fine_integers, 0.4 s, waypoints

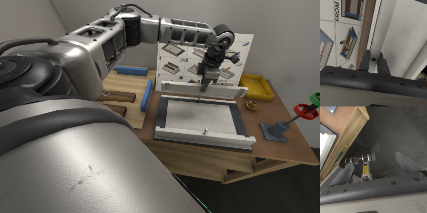R 371 -281 261, 0 0 -100, 0 -100 0, 110. L 512 206 114, 0 0 -100, -78 -62 0, 19. Base. Head 45 52. Camera 93 54 489, 43 44 -79, 71 -70 0
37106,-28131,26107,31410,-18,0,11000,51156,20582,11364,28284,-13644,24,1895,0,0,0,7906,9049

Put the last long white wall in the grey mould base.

37128,-28239,26109,31411,-17,6,11000,51156,20582,10564,28288,-13652,31,0,-2,-3,-4,7902,9048
